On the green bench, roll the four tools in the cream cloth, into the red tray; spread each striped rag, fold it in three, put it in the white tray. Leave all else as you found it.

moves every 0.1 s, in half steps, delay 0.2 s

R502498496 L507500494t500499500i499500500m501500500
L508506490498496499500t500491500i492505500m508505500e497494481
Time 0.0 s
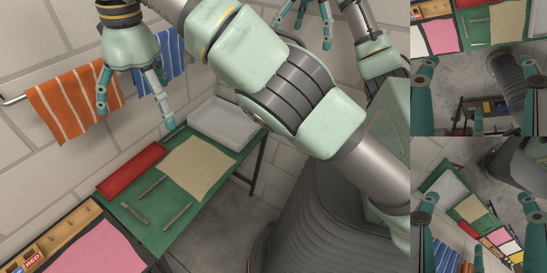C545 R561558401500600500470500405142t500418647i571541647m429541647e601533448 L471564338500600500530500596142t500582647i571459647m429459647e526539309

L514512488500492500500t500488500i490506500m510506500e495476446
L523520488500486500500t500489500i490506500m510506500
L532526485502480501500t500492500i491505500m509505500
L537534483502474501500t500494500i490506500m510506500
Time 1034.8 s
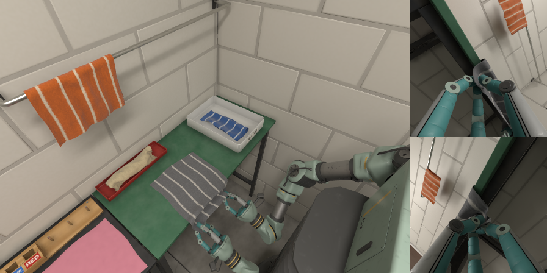C545 R519711372425465556472594521005t500504644i486507637m489493644e593680377 L491707336427464558528407478000t500508648i505496647m495495648e538698238

R504440495485502483500 L509450499486498481500e482488471
R503436497484502480500 L506444502484498480500e469484476
R501434498484502480500 L505442504484498480500e465484485
R498434504486502481500 L500440506484500480500e466486492
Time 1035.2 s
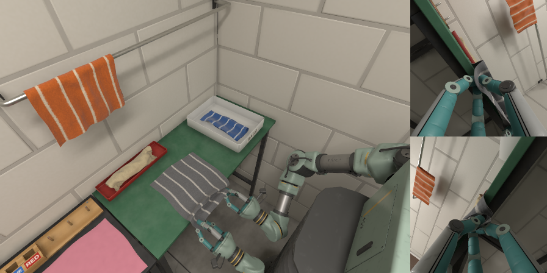C545 R519702371423477559482597513006t500504644i486507637m489493644e593674386 L492700335423477559518403486000t500508648i505496647m495495648e536697232

R495432507487500484500 L497440507486500481500
R489430511487500484500e485444541 L489438511488500482500
R486430513487500484500e483438541 L486434513487500484500
R481430518487500484500 L480434517487500484500
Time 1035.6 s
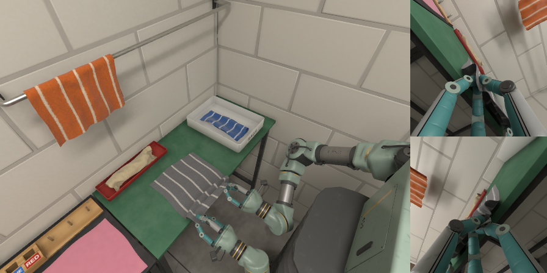C545 R518691372421491561493600505006t500504644i486507637m489493644e592665393 L491690337421491560507400494000t500508648i505496647m495495648e531695231

R479430519487500484500 L479434519485500483500
R478432521487500484500 L478436521487500484500
R478434521489500485500 L478436521489500485500
R478436521490500487500 L477438523490500487500
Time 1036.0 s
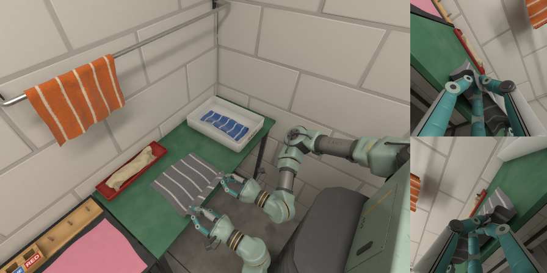C545 R514680376421504561503600497006t500504644i486507637m489493644e589655400 L487680340421504561497400503000t500508648i505496647m495495648e526693237

R477438523493500491500 L477440523491500490500
R475440524494500493500e485432524 L475442524493500491500i464522461
R474440526494500493500 L474442526494500493500
R471440527494500493500 L471442527494500493500
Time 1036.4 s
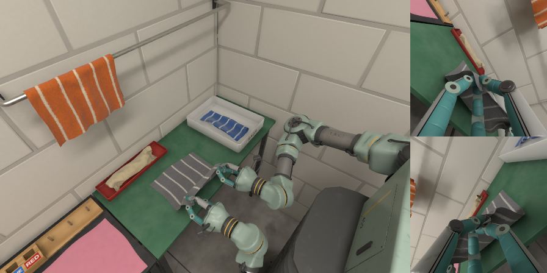C545 R510669380421513561510599492006t500504644i486507637m489493644e588645404 L482669345421514560489401508000t500508648i505496647m495495648e522691245

R470442529494500493500 L470442529494500493500
R470444529494500493500 L470442531495500491500
R470444531495500491500 L470444531495500491500
R469444532495500491500 L467444532494500493500
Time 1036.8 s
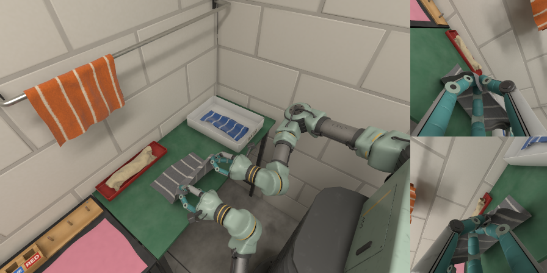C545 R505661385422517560513598489006t500504644i486507637m489493644e586633407 L477661349422518560486402511000t500508648i505496647m495495648e517688256

R469444532494500493500e497422512 L467444532494500493500
R469444532494500493500 L467444532496500494500
R469446532494500493500 L467446532497500492500
R469448532494500493500 L467448532494500493500
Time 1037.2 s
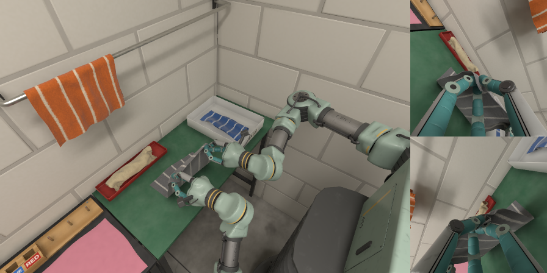C545 R499652391423523560518597486006t500504644i486507637m489493644e586621410 L471652355423523559482403514000t500508648i505496647m495495648e512682266

R467448532494500493500 L466448534494500493500
R469446532496500494500 L466448534496500494500
R469448532496500494500 L469448532498500495500
R468448534 L469448532498500495500
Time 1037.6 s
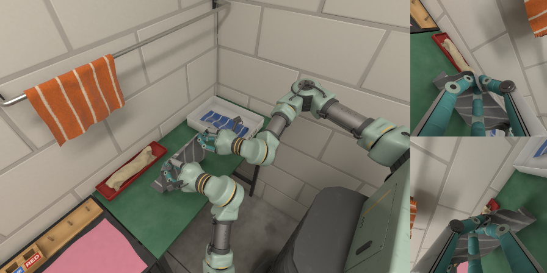C545 R493644397424528559522596483006t500504644i486507637m489493644e586611410 L465643361424528558478404517000t500508648i505496647m495495648e508674276

R466450534497498497500 L467450532497500497500
R466450534497498497500t500525479 L466450534497500497500
R468450534495500496500 L466452534497500497500
R468450534495500496500 L466450535497500497500
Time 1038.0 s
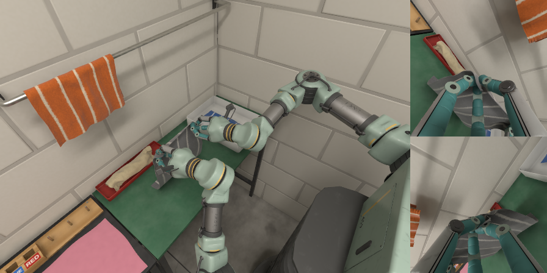C545 R487635403425531558524595481006t500504644i486507637m489493644e587603410 L460635368425531558475405519000t500508648i505496647m495495648e504666284

R467452536498500495500 L466452535496500494500
R466452535498500495500 L466452535
R466452535497500497500 L467454536497500497500
R468454534497500497500 L468456534497500497500
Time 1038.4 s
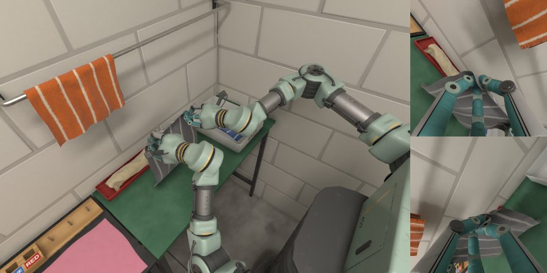C545 R481628410426534557527594479006t500505644i486507637m489493644e586597409 L453627374426535557472406521000t500508648i505496647m495495648e501656290

R472460531497500497500 L472460531497500497500
R478468526 L477468525
R483476519 L484476517499500497500
R492484510 L492484510
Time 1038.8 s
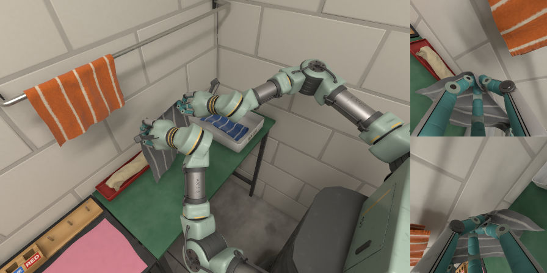C545 R475621416427537557529593477006t500505644i486507637m489493644e585593407 L448621381426537556471407523000t500508648i505496647m495495648e499646295

R497490503500500500500
hold
hold
hold
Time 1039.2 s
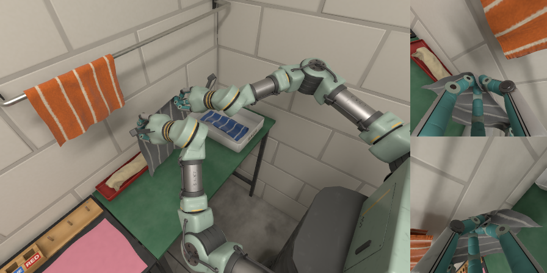C545 R474620417427537557529593477006t500505644i486507637m489493644e584593407 L447619382427538556470407523000t500508648i505496647m495495648e498644297

hold
L500498496
R502498494 L500498494
Re495496496
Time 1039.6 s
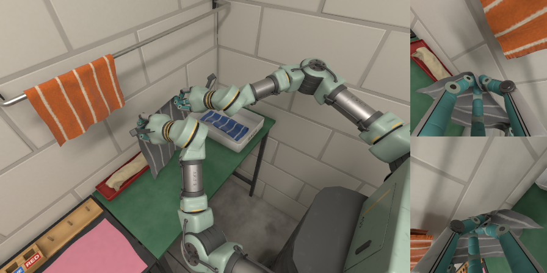C545 R474620417426537557529593477006t500505644i486507637m489493644e584593407 L447619382427538556470407523000t500508648i505496647m495495648e498644297

hold
hold
hold
hold
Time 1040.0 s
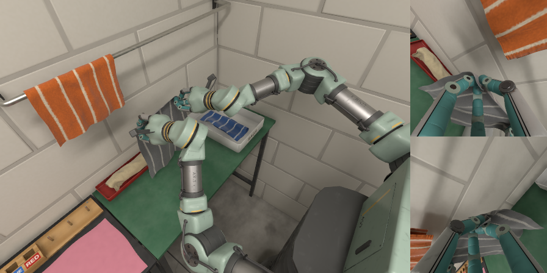C545 R474620417426537557529593477006t500505644i486507637m489493644e584592407 L447620381427538556470407523000t500508648i505496647m495495648e498644296

hold
hold
hold
hold
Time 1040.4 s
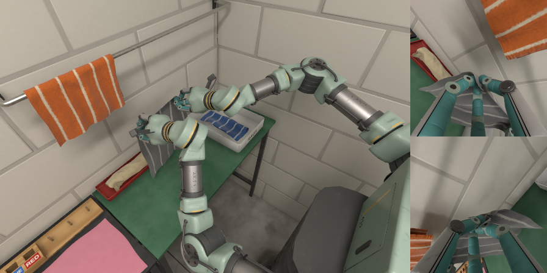C545 R474620417426537557529593477006t500505644i486507637m489493644e584592407 L447620381427538556470407523000t500508648i505496647m495495648e498644296

hold
hold
hold
hold
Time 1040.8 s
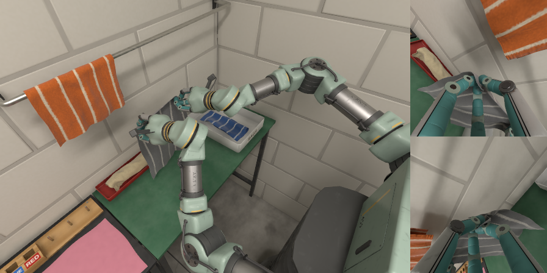C545 R474620417426537557529593477006t500505644i486507637m489493644e584592407 L447620381427538556470407523000t500508648i505496647m495495648e498644296

hold
hold
hold
hold
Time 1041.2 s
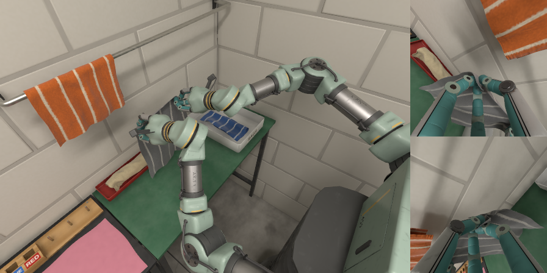C545 R474620417426537557529593477006t500505644i486507637m489493644e584592407 L447620381427538556470407523000t500508648i505496647m495495648e498644296

hold
hold
hold
hold
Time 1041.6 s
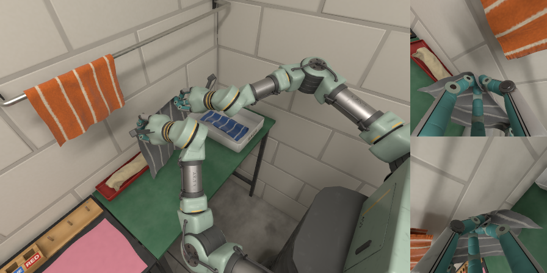C545 R474620417426537557529593477006t500505644i486507637m489493644e584592407 L447620381427538556470407523000t500508648i505496647m495495648e498644296

R497498501 L497498501
R491500505 L493500506
R485504511 L486502512
R479506515 L481506514
R473506517499498497500 L475508518
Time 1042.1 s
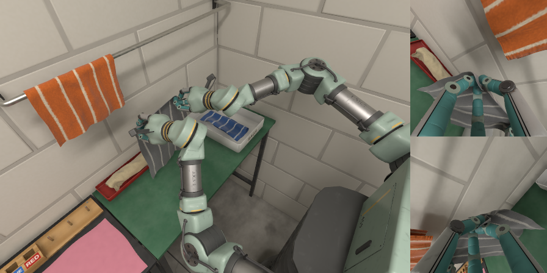C545 R473620418427537557529593477006t500505644i486507637m489493644e583592406 L445620383427538556470407523000t500508648i505496647m495495648e498643297

R470508520 L472508521
R468508524 L468510524
R466510525 L468510524
R467510523 L468510524
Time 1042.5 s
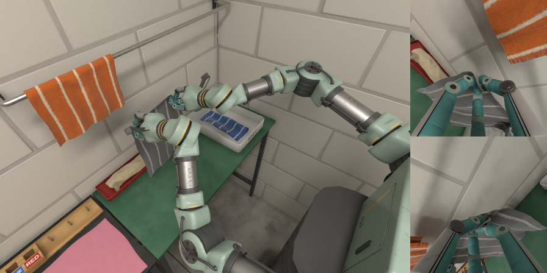C545 R468622422427538556531592477006t500505644i486507637m489493644e580594404 L440622387427538556470407523000t500508648i505496647m495495648e497640297

R470512520 L472512521
R482520512 L481520514
R493528506 L492528503501500503500
R507532494502500501500 L507530494
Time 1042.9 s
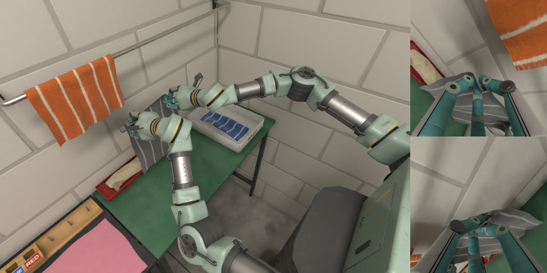C545 R462625426427538556531592477006t500505644i486507637m489493644e576597402 L435625391427538556470407523000t500508648i505496647m495495648e497637299

R516528487501500503500 L516530487
R526526479 L526524480
R534522475501500503500 L532524475502500501500
R536520472 L536522472e510548482
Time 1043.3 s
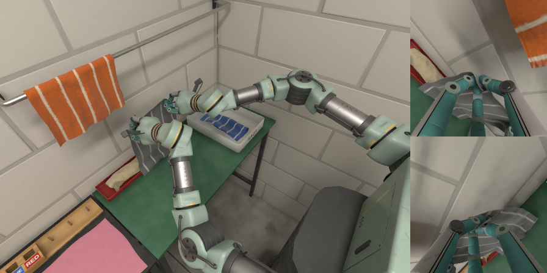C545 R464631425426538556530593477006t500505644i486507637m489493644e577600403 L437630390426537556471407523000t500508648i505496647m495495648e498642296

R536522472502500501500 L534522471501500503500
R532524475502500501500 L531524474501500503500
R530526476502500501500 L528524475
R529526478 L529526478
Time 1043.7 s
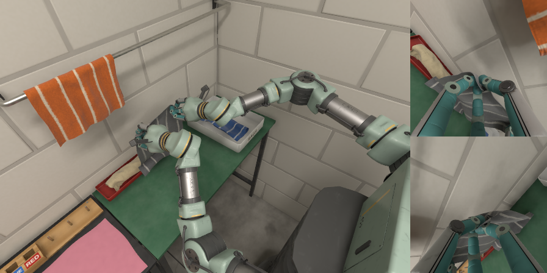C545 R470635420426536557529593478006t500505644i486507637m489493644e581603406 L442635385426535557472406522000t500508648i505496647m495495648e499650293

R528526479501500503500 L528526479502500501500
R526528479 L528528479
R526528479 L526530479501500503500
R526528479502500501500 L526530479
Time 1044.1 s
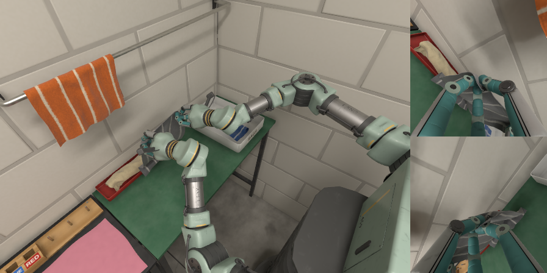C545 R474640417426535557528594479006t500505644i486507637m489493644e583607408 L447640382426535557473406521000t500508648i505496647m495495648e501657289

R526530479 L525530478
R526530479502500501500e507522505 L526528479502500501500
R526530479501500503500e503518503 L526528480
R526530479e504522502 L526530480501500503500
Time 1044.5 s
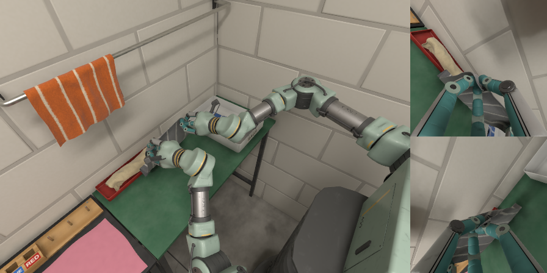C545 R478645414425534557527594479006t500505644i486507637m489493644e585610410 L451645378425534557474406521000t500508648i505496647m495495648e503663286

R526530480501500503500 L526530480
R526530480 L525530478501500503500
R526530480502500501500 L525530478
R526530479502500501500 L526530479502500501500
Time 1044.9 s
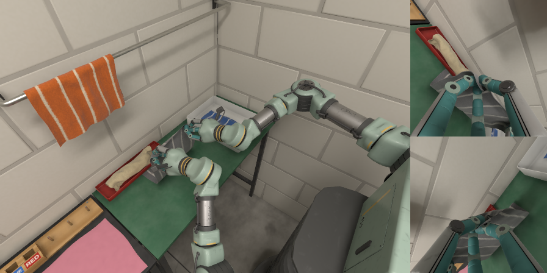C545 R482651411425533557526594480006t500505644i486507637m489493644e586614410 L455651375425532558475405520000t500508648i505496647m495495648e505668282

R526528479502500501500 L526530480502500501500
R526530479501500503500 L526530480
R526528480503500503500 L526528480503500503500
R526530479 L526530479
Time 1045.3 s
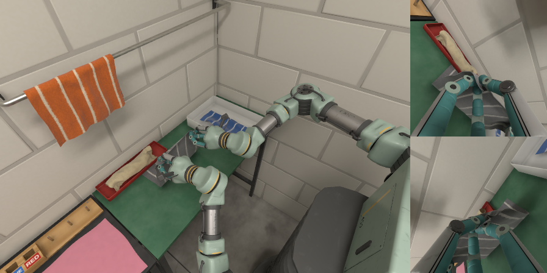C545 R487656407425532558525595481006t500505644i486507637m489493644e588619411 L459656372425531558475405519000t500508648i505496647m495495648e508673277

R526528479503500503500 L526528479503500503500
R526528479 L526530479
R526528480503500503500 L526528480503500503500
R526530480 L526530480
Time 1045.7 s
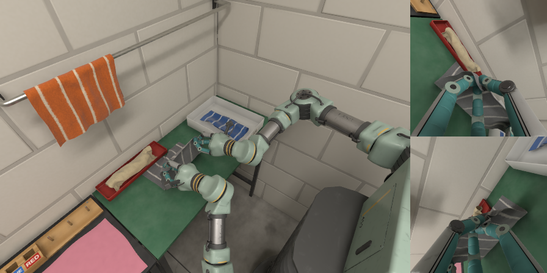C545 R491662404424530558524596482006t500505644i486507637m489493644e589625411 L464662369424529559477404518000t500508648i505496647m495495648e511678273

R526530479503500503500 L526530480503500503500e523526477
R526530479 L526530479
R526530479503500503500 L526530479503500503500
R526528480e504526495 L526528479
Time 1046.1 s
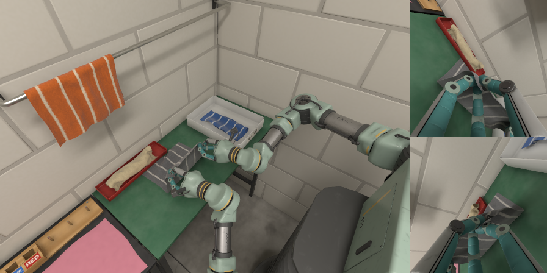C545 R496668400424527558522596483006t500505644i486507637m489493644e591631411 L468668365424527559479404517000t500508648i505496647m495495648e514683268

R526530479503500503500e504526495 L526528480503500503500
R526528479 L524530480
R526530479501500503500 L525530478503498503500
R526528479503500503500 L526530479
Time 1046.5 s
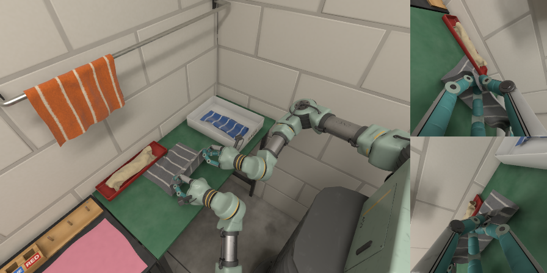C545 R500674397423525559520597485006t500505644i486507637m489493644e592636410 L473674362423525559480403515000t500508648i505496647m495495648e518687263

R528528479 L526528479503500503500
R528526479503500503500 L526526479
R526528479 L526528479503500503500
R526526479503500503500 L528526479503500503500
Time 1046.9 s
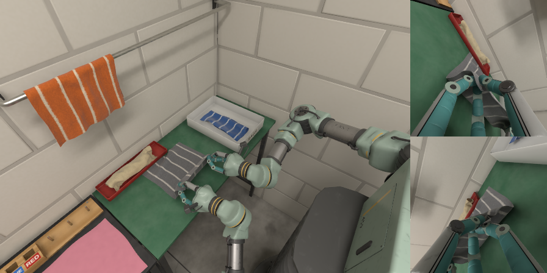C545 R504678394423524559519597486006t500505644i486507637m489493644e594641409 L476678359423523559482403514000t500508648i505496647m495495648e521690258

R527528477503500503500 L526528479502500505500
R529526478505500504500 L526526479502500505500
R529526478503500503500 L529528478503500503500
R529526478502500505500 L529526478503500503500
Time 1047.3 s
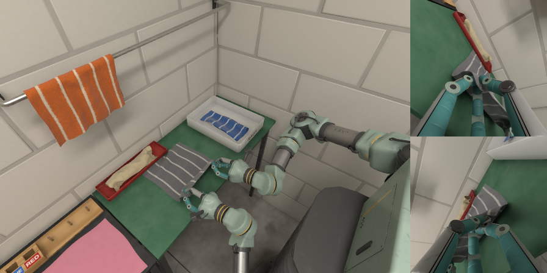C545 R508683391422521559517598487006t500505644i486507637m489493644e596648407 L481683355422520560484402513000t500508648i505496647m495495648e525692253

R529526478502500505500 L529526478503500503500
R528526479503500503500 L528526479503500503500
R526524479e507524490 L526526479
R526524479502500501500e507522490 L526524479
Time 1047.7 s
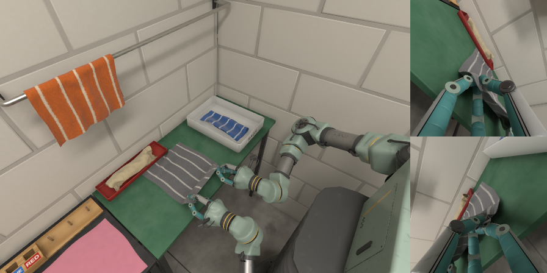C545 R514689387422518560515598489006t500505644i486507637m489493644e598654405 L486689352422518560486402511000t500508648i505496647m495495648e529695248

R524520480e506520492 L524520480
R520516484 L520516483
R515512489 L516512487
R509506493 L509506493
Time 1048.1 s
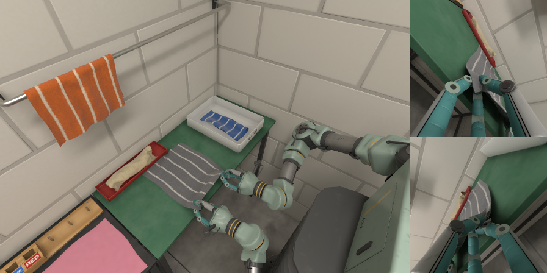C545 R517692384422518560514598489006t500505644i486507637m489493644e600658403 L490692349422517560486402511000t500508648i505496647m495495648e532696245

R506502496
hold
hold
hold
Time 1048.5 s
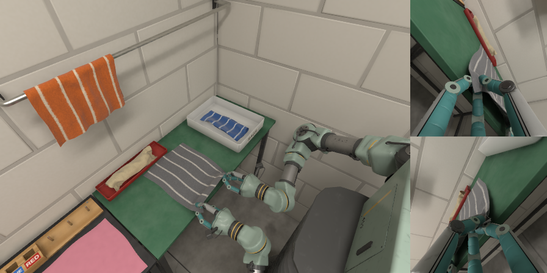C545 R518693383422518560514598489006t500505644i486507637m489493644e600659403 L491693348422517560486402511000t500508648i505496647m495495648e533697244

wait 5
R503500497501500503500 L503498497501500503500
R505502493 L506500496
R506504492503500503500 L507504494503500503500
R506504492503500503500 L508504492503500503500
R507504494503500503500 L508502492503500503500
R507502494503500503500t500524480i487479480m538490469 L508502492503500503500t500466475i465522462m538524460
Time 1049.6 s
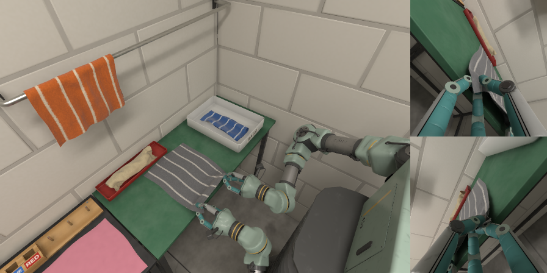C545 R519694382422516560513599490006t500505644i486507637m489493644e601661402 L491694348422516560488401510000t500508648i505496647m495495648e534697243

R507502494503500503500t500510490i496485490m528495480 L507502494t500479485i476515477m526517475
R507500494t500480502i519501505m502509498 L507502494503500503500t500508497i505499495m496500494
R506500496503500503500t500457505i541515510m480522503 L506500496t500528499i526486499m474487499
R506498496t500460504i548515511m474528504 L504500495t500529499i531484500m470484499
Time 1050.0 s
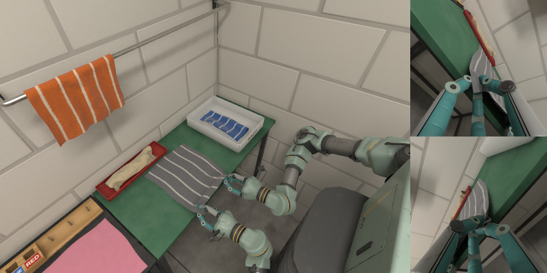C545 R520695382421514560511599492005t500502643i487506635m489491642e601662401 L492695346421513560490401508000t500509647i505496646m494495647e534697241

R505500498t500464500i545515508m475530502 L504500495501500503500t500527501i528484502m473485502
R505500498501500503500t500488498i521505502m488513501 L505500493501500503500t500511500i513493501m487493500
R505502498501500503500t500497499i512505501m498504500 L504502495501500503500t500503501i505496501m493495501
R507504499501500503500i506505501 L502500494503500503500t500499500i500500501m499499500
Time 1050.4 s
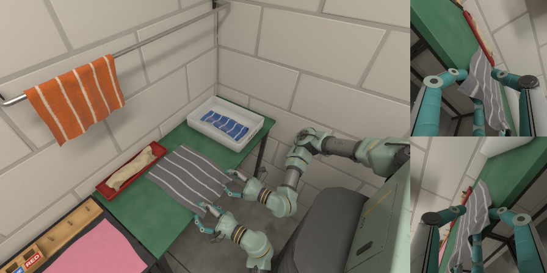C545 R521695381421512560510599493059t500460647i531517646m466517646e602663401 L493695346421512561491401507059t500539646i533482646m469482646e535697241

R507504499501500503500t500502500 L502502494
R509506499i504507501 L505502493m501501500
R509504499503500503500t500501500i499502500 L507502494501500503500e497498497
R509504499i497499500 L507504494503500503500e490496498
